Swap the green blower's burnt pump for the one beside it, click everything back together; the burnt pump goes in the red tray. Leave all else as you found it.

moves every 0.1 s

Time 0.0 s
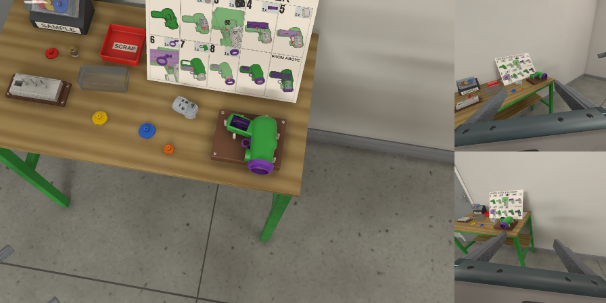C570 R589737253489535593597523503128e622787158 L412727269568517572573496432128e338771163

R500499499 L500499499
B503501500
B509505500
B519509499
B529514499
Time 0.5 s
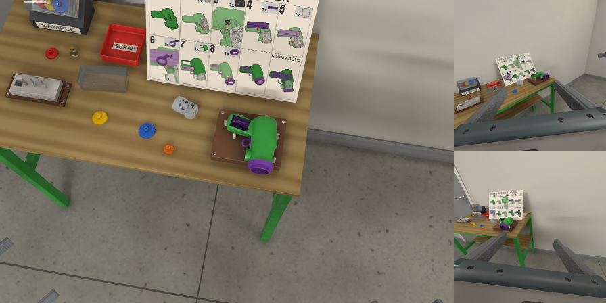C570 R588736257489535593597523503128e620787162 L411727274568517572573496432128e337771167

B538519499
B546523499
B552525498
R500499499 L500499499 B557528498
B561530498
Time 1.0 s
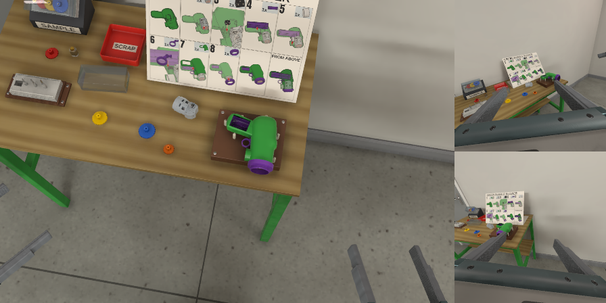C570 R580737285489535593597523503128e613787187 L404727302568517571573496432128e330771194

B563531498
B564531498
B563530498
B560529499
B555527499
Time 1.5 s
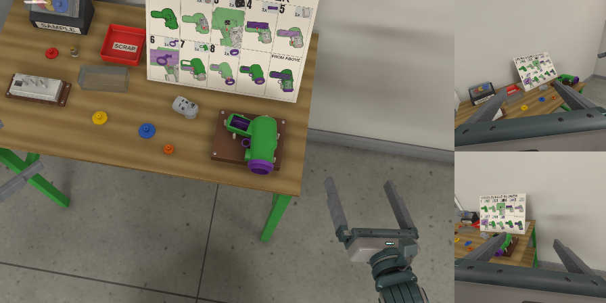C570 R571737320490535593597523502128e604787221 L395728338569518571572495431128e320771230

B549524499
B542520498
B535517499
B526513499
B516508500
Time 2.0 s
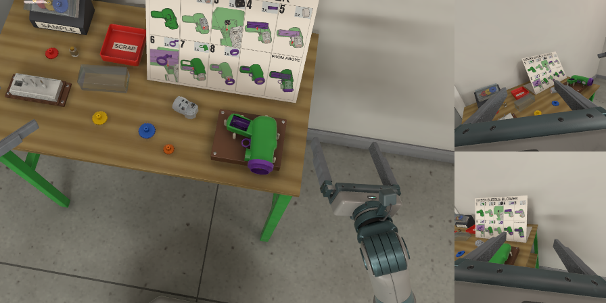C570 R566737339490535593597523501128e598787242 L390728358569518570572495431128e314771252

hold
hold
hold
hold
hold
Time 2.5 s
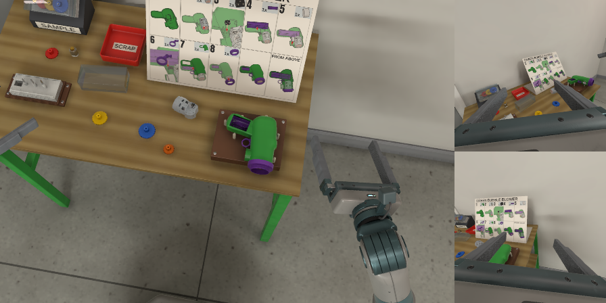C570 R566737339490535593597523502128e597787244 L390727358569517570572495431128e314771254

hold
hold
hold
hold
hold
R491502504498493497460 L513502504497497502460
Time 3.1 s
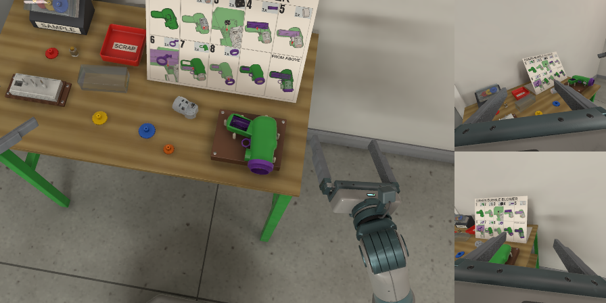C570 R566737340490535593597523502128e597787244 L390727359569517570572496431128e314771254

R482505509497487495460 L526505508494494504460
R477508512496482493460 L535506510493492505465
R477509512496482493474 L535507510493492505500
R477508511496482492500 L533506508493492504500e495464529
R476507511496482492500 L532506507493493504500e499465533
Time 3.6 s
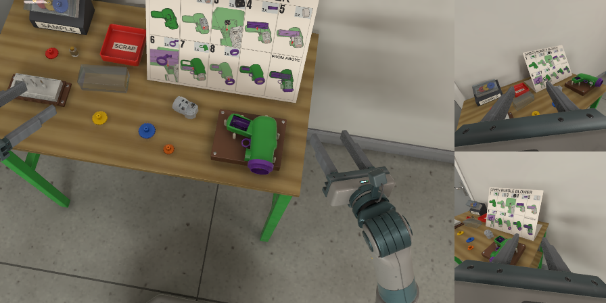C570 R558740344474542587597515521062e599783247 L402730363561528575579494438085e311758263

R476507511496482492500 L532506506493493504500e509478541
R476508511495481493500 L533507506493493504500e523497550
R476508511495481493500 L535507505493493504500e534510557
R473509513495479492500 L540507504493492504500e545513564
R467512516494474489500 L550509502491491505500
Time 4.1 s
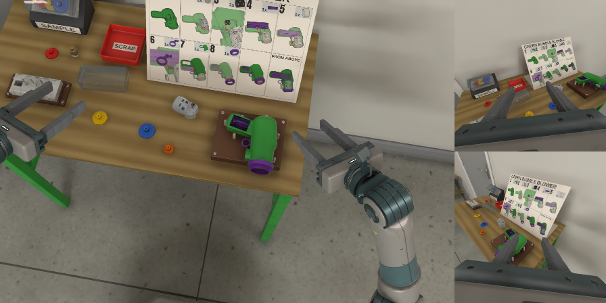C570 R548744350457551574589507546062e599777255 L416734365551539577585493448085e319755283

R461514519493469487500 L560510500490490506500
R456517522492466486500 L567511496490490506500
R452519524492466486500e470471556 L569511491491490506500
R450523524492468486500e462474556 L568511484492491506500e583484564
R452527522493471488500 L566512480493492505500e573469553
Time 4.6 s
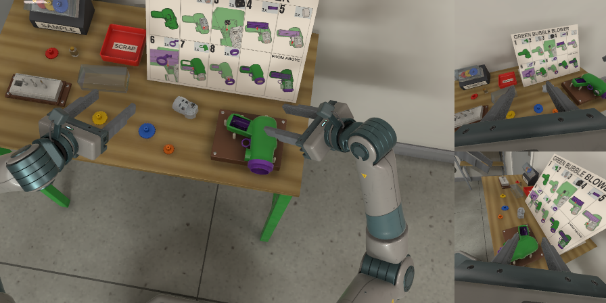C570 R532750359442566547563500578062e590766275 L440738365537552577591493460085e353757315

R461531515494476490500 L564513476493493505500e564456545
R474529509496483492500 L563516472493493504500e562451539
R487519503498490495500 L561518467493493504500e565450533
R495509500 L558519462493494504500e566451527
L554521458494495504500e566452521
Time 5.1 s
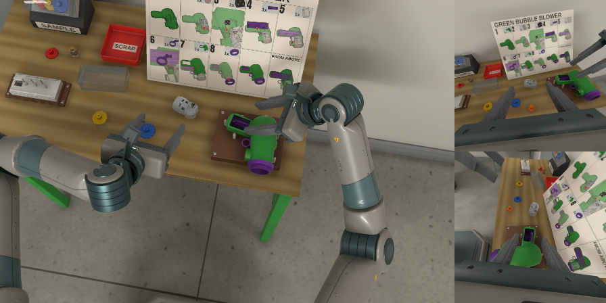C570 R519762364440577524538500593062e581762285 L469746352524562575596496472085e381737331

L552522456494495503500e569451515
L553522457495496503500e571452510
L555521460495496502500e572451504
L558520464496497502500e573451498
L561519469496497501500e574453491
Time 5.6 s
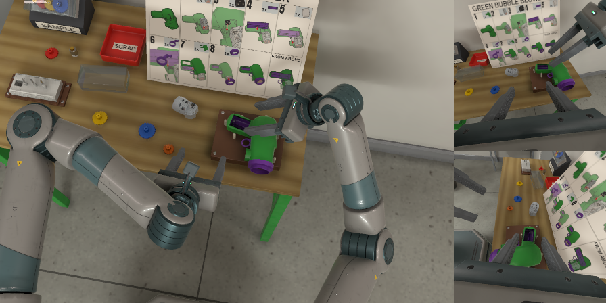C570 R519762364440577524538500593062e581763285 L492755336517567572598499479085e412717335

L564517474497498501500e573452485
L565518479497499501500e568452480
L564520485498499501500e566456475
L556524494498499500500e554474478
L539528504e533498488
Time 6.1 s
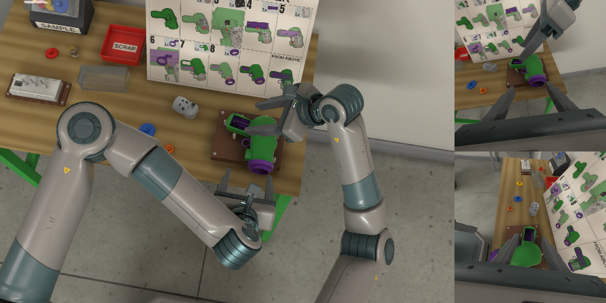C570 R519762364440577524538500593062e581763285 L518764328512570571598501482085e442698326

L521527511e514512497
L508519510
L502509505499501499500
hold
hold
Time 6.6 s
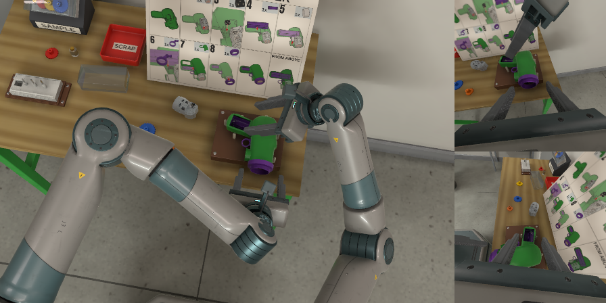C570 R519762364440577524538500593062e581763285 L524771331513570570598500482085e445701325

hold
hold
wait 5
R498498499 L498498499
hold
hold
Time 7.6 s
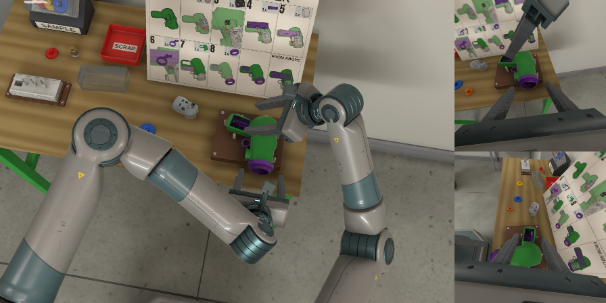C570 R519762364440577524538500593062e581762285 L524771330513571570598500482085e445701325

R498498499
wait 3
R493507501 L498506506500499500500
R487515503 L498513512
R481524504 L498518517
R480526505 L499518517
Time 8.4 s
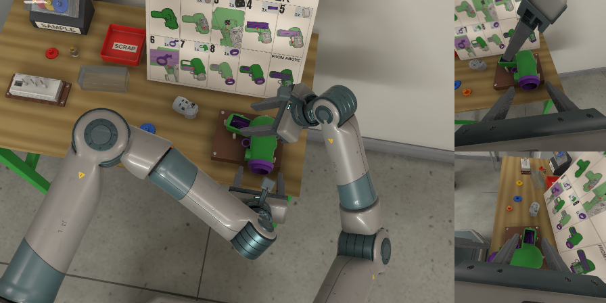C570 R517764365440577524538500593062e579765285 L524774333512571570598500483085e444703326

R482524504 L499512512
R486518504 L499505506500500500500
R491511502
hold
L499499499
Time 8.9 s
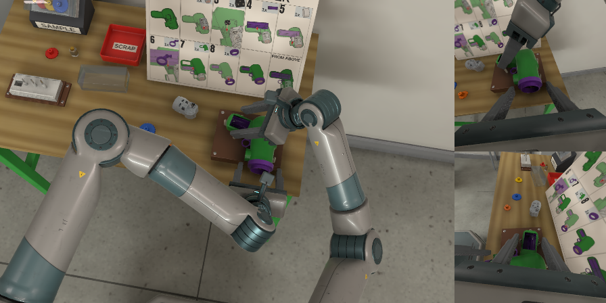C570 R511773367440577524538500593062e576769285 L524778337512571570599500483085e443705327

hold
hold
R499499499500499500460 L499499499500500500460
R499499499500499500460 L499499499500500500460
R499499499500500500460 L499499499500500500460
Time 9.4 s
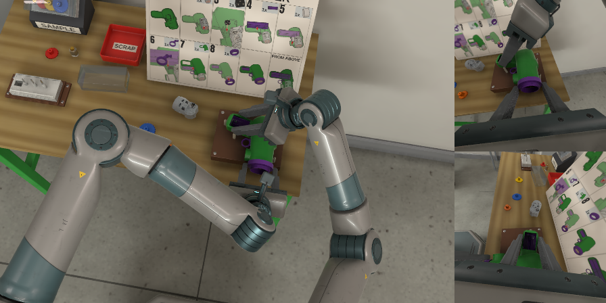C570 R511773367440576524537500593041e576769285 L524778337512571570598500483063e443705327

R499499499500500499490 L499499500500500500490
R499499499500500499490 L498499497500500500490
R499499499500500500490 L498499493500500500490
L496498486501501502500
L494497477501504505500
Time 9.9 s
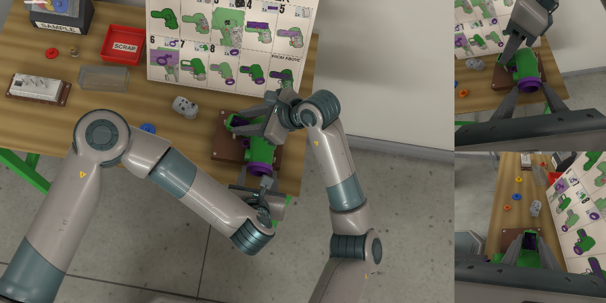C570 R511773367440577524537500593041e576769285 L523778334512571570598501482063e444705326

L491495477502511511500
L485494483504520518500
L481493491506528525500e490469498
L477492497507533529500e486463497
L476492500507535532500
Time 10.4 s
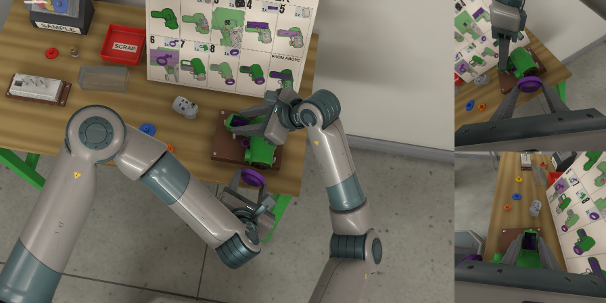C570 R511773367440577524537500593041e576768285 L517775329515569571582531452063e443696325

L476492501507535532500
L476492502507535533500
L476492502507536532500
L476493503507536532500e481464491
L476494504507535532500
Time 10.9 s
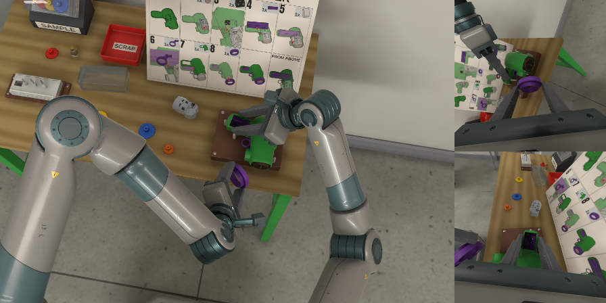C570 R511773367440577524537500593041e576768285 L507773331519569570527565429063e436681322

L477496505508535532500
L477498506508535532500
L477500507509536532500e487471488
L478501509510536532500e490472487
L478503511510536532500e492474487
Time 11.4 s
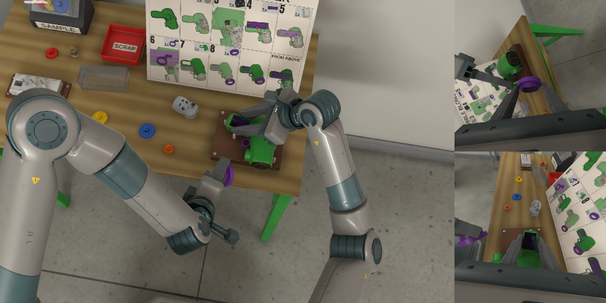C570 R511773367440577524537500593041e576769285 L498773334523569568459571442063e430668317

L479505513510535532500e492480490
L478507514511535531500e481495502
L478508514511535531500e468514515
L478510515511536531500e456528524
L478511515511536531500e451535526
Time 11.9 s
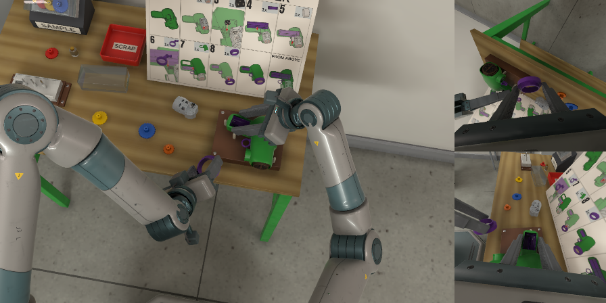C570 R511773367440577524537500593041e576769285 L490776340526570567412546486063e421667319

L479510516512536531500e449537524
L480509515512536530500e450537520
L481512514511533528500e453538518
L483517512510528524500e460538516
L488521509507521518500e471541514
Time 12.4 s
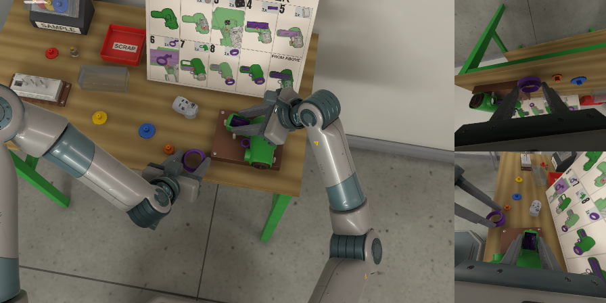C570 R511773367440577524537500593041e576769285 L483781346529571565406510532063e401681327

L493522505e482538512
L497517501502505504500e492528508
Le496516505
L499504499
hold
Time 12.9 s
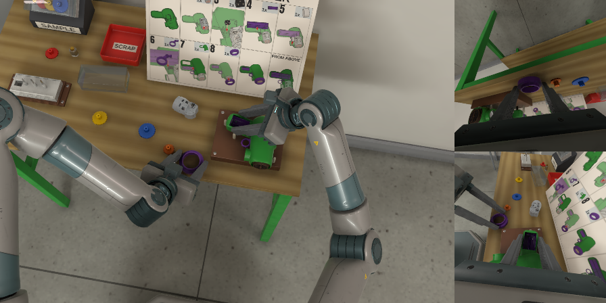C570 R511773367440577524537500593041e576769285 L481787347530571564409500542063e397691331

hold
L500499499
L500499499500500501500
hold
L500499499500501500511
hold
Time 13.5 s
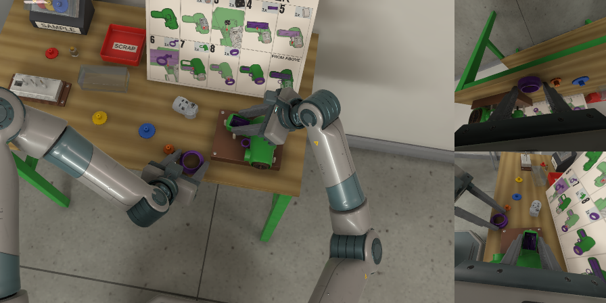C570 R511773367440577524537500593041e576769285 L481788347529571564409500542074e397691331

L499499499500500500500
hold
L500493499
L499483498
L500472501497500501500
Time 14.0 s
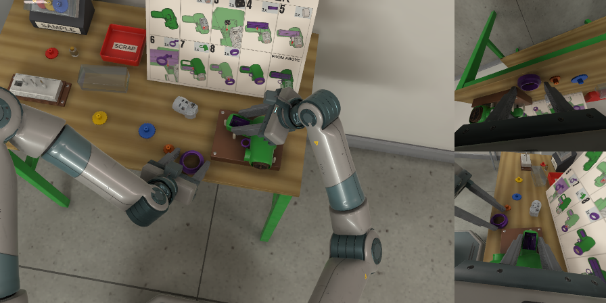C570 R511773367440577524537500593041e576769285 L481786347529571564409500542074e397690330

L503463507492499503500
L507463517485499506500
L512469526480498509500e501466486
L515474531476498510500e504490496
L517478533473498510500e512511506
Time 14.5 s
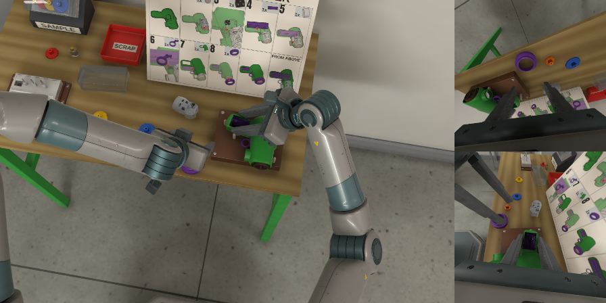C570 R511773367440577524537500593041e576769285 L485772356519587546408499539074e396675325

L517479533471498510500e524519510
L517481531472498510500e536522511
L516482527475499509500e545521509
L516483524477499509500e552524507
L518491519481499507500e556525505
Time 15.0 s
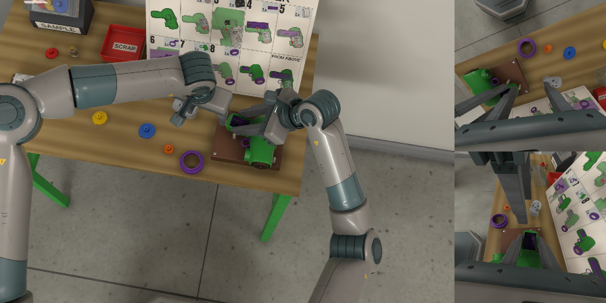C570 R511773367440577524537500593041e576769285 L492765369504599511407500537074e409683328

L525506509486499506500
L528519501491499504500
L523526496
L514525496
L507523497
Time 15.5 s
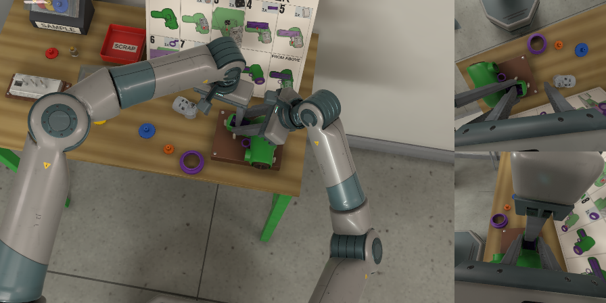C570 R511773367440577524537500593041e576769285 L501773370499600499407499536074e427693329

L503520498
L502516498
L500512499
L499511499
R499496499 L499512499
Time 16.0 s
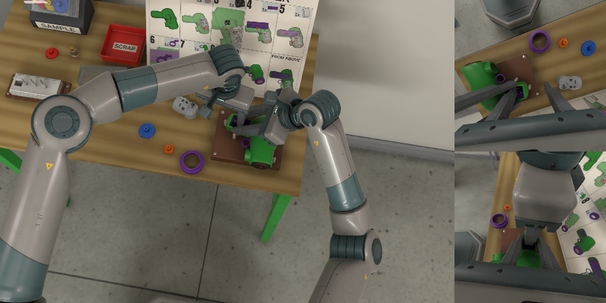C570 R511773367440577524537500593041e576769285 L502777370501600500407501536074e428696330

R500492499 L499512499
R500489499
L498512499
hold
R500499500
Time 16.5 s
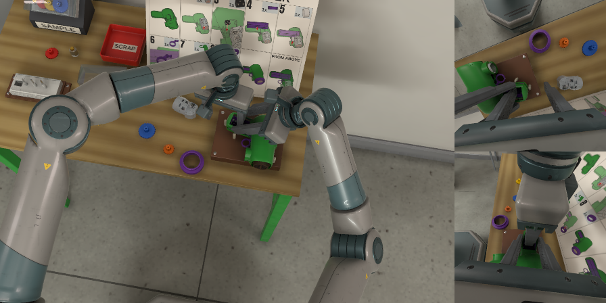C570 R511771367440577524537500593041e576767285 L502777370502600500407502536074e427697330

R500499500
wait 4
R501500501
hold
hold
hold
R499499500 L498499499
R498499501 L497485500
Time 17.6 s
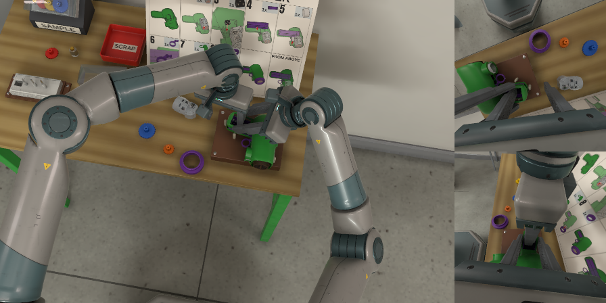C570 R511771367440576524537500593041e577767285 L502777370502600499407502536074e427697330

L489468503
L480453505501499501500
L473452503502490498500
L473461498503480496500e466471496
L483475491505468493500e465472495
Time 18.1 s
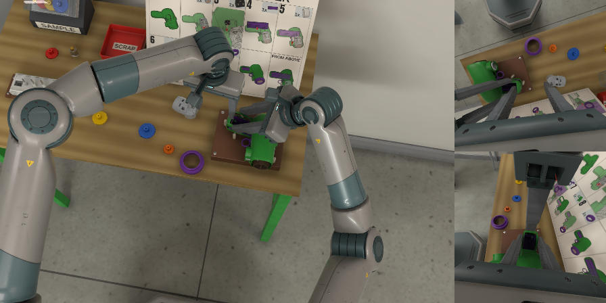C570 R511771367440576524537500593041e576767286 L495762371502600501404502528074e419687329

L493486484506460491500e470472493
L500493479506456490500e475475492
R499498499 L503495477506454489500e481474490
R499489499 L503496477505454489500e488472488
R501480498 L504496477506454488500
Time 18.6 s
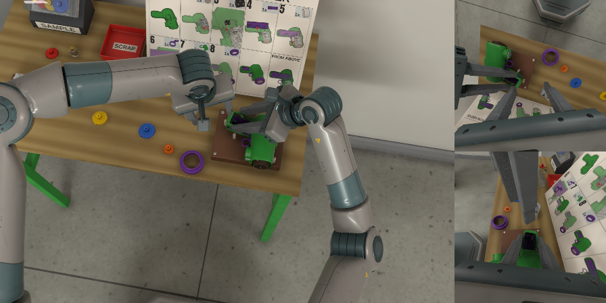C570 R511770367440576524537500593041e576767286 L494759364511598515406515469074e408674324

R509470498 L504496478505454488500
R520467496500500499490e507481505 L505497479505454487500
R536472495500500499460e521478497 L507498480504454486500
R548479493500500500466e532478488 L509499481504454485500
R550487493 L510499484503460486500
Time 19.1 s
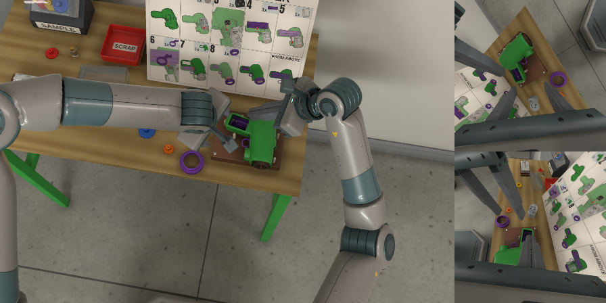C570 R520759366441577524537500593000e582759286 L497758356514594531449533421074e411661317

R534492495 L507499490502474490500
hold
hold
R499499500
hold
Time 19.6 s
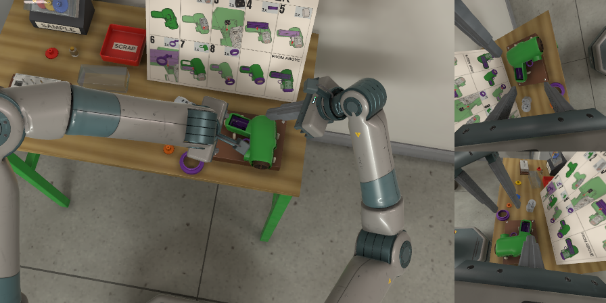C570 R529757365440577524537500593000e588756283 L498758354515592535472538412074e414657314

hold
R486503499499500501540
R471509499499499501540
R459517501498499501540
R457524502498499501531
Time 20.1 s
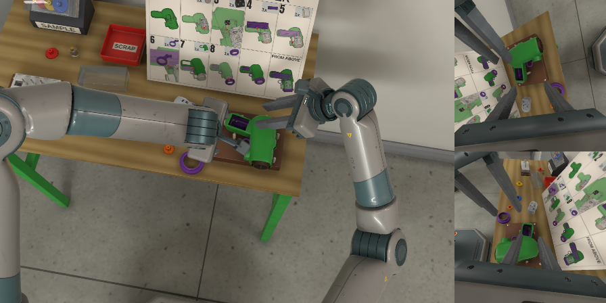C570 R523760365439576523537502593040e585758284 L499758353515592535471538412074e414657314

R463528503
R471530504
R479525504
R485520503
R490512502
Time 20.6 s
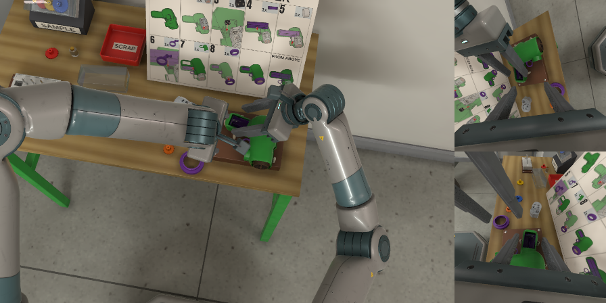C570 R511771367439576521536503593062e579764286 L499758353515592535471538412074e414657314

hold
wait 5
R499498499
hold
hold
R499499499500500500460
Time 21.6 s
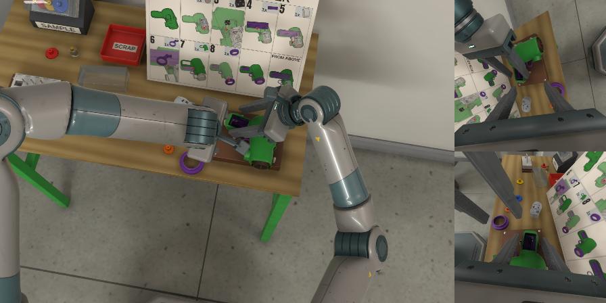C570 R510773367439576521536503593059e578765286 L499758353515592535471538412074e414657314

R499499499500500500460
R499499499500500500460
R499499499500500500490
R499493499500500500490
R499483499500500500490
R502472498e497487509
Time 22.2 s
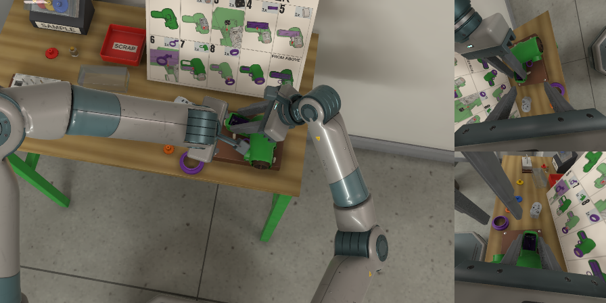C570 R510771367439576521536503593041e578764286 L499758354515592535471538412074e414657314

R506464498
R519464496 L502500498500495497500
R537471494501500499500 L508501497501487492500
R554479492 L516503495502477486500
R563486491501500499500 L522504493502469480500
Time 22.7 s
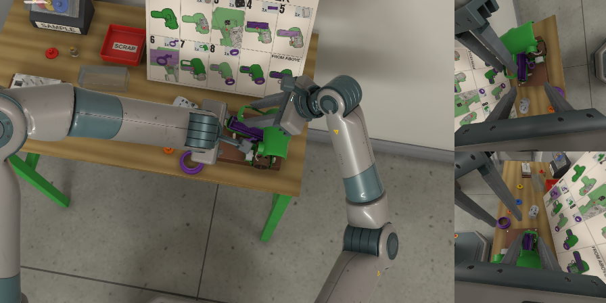C570 R520759366439576522536502593041e583757286 L501759353517591538485540410074e416656313

R565487491 L525504491502464477500e524498494
R563488491501501499500e534482478 L526504491502462476500e524505500
R558489491e532481479 L525505492502461475500e527509502
R551491492501501499500 L525505492503460475500
R539493494 L525505492503460474500
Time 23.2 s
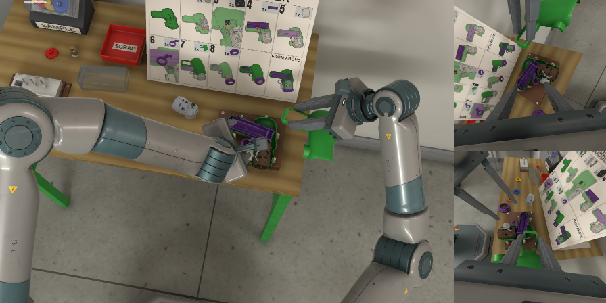C570 R544755363440576523537501593041e597750277 L511761350522584550540539417074e426657311

R522495496501500499500 L525504492503459474500
R509497498 L524505492503459474500e541516497
L523505491503460474500e544518495
L522504492503462476500
L520504492503466478500e535526501
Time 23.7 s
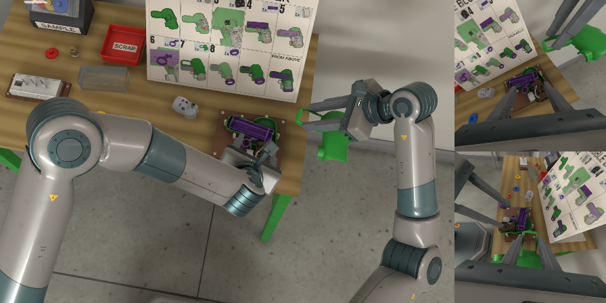C570 R552754362440577524537500593041e599749275 L522763347516574566591514462074e443662309

L515503493502473483500e524529507
L507502496501484490500e512522508
L502500498e505513506
hold
hold
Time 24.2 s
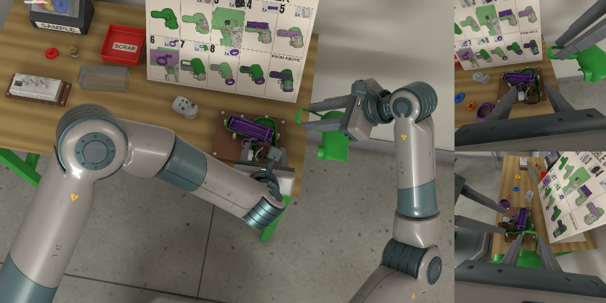C570 R551754362440577524537500593041e599749275 L526764345510571570599500485074e449669311

hold
hold
hold
hold
L499505504500500500478
L500511509
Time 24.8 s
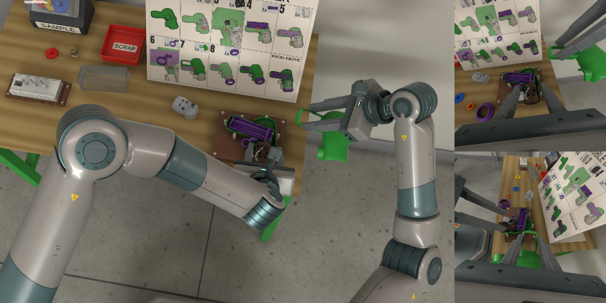C570 R551754361440577524537500593041e599749275 L526765346511571570599500485052e449670311

L501517514
L501519515
L501517513
L501514510501500499500e500520510
L500508506
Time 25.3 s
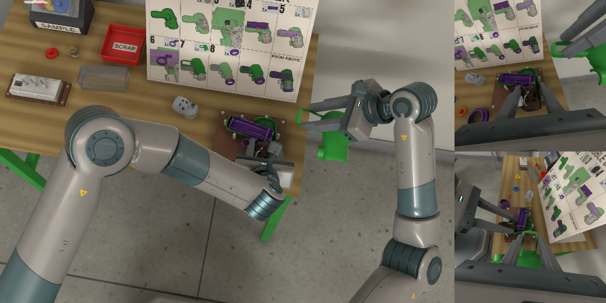C570 R551754362440577524537500593041e599749275 L527772351510571570599500485052e450676314

hold
hold
hold
hold
L499499499500500500460
L499499499500500500460
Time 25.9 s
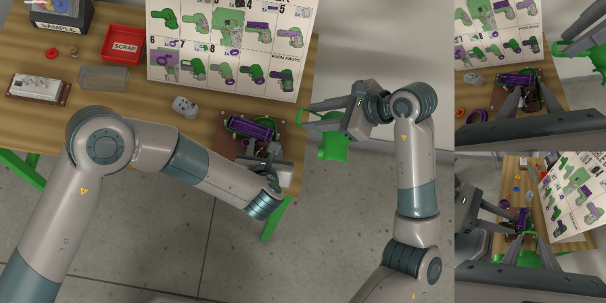C570 R551754361440577524537500593041e599749275 L527773352511570570599500485038e450678315

L499499499500500500462
hold
L499496499
L499490499
L499482500
L499476500
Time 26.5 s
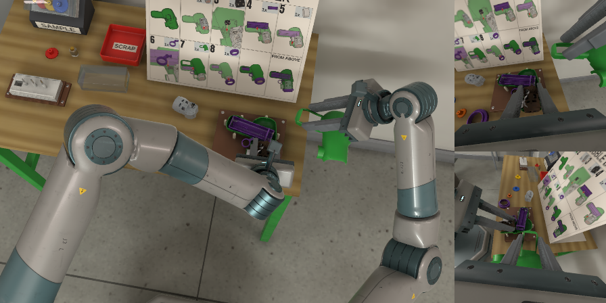C570 R552754362440576524537500593041e599749275 L527771352511570570599500485037e449677315

L492472504
L481471512
L467476522e463485508
L454486532e453490513
L445494538e447496515
